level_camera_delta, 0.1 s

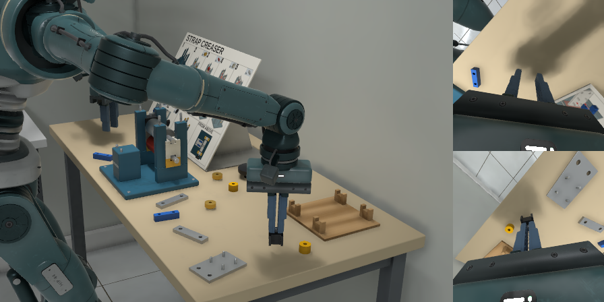R 96 513 986, 0 100 0, -100 0 5, 4. L -312 527 1589, 0 100 0, 38 1 93, 30. Base. Camera 576, 0 35 94, 100 -1 0

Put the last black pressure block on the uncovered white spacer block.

R475475538500471500496 L500500500 B500500500
